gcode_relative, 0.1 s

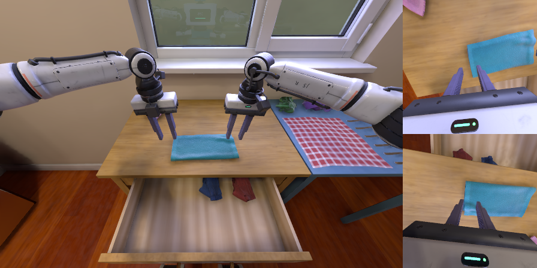R 535 -130 893, 0 9 -100, 1 100 9, 38. L 521 127 907, 0 -9 -100, -1 -100 9, 42. Base. Head 0 45. Camera 151 0 1285, 71 0 -71, 0 -100 0

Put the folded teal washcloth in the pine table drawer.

T1 G91 G1 X-0.1 Y0.9 Z-0.9
T2 G91 G1 X0.0 Y-3.1 Z-2.0 A0.2 B0.0 C0.3 S41.9
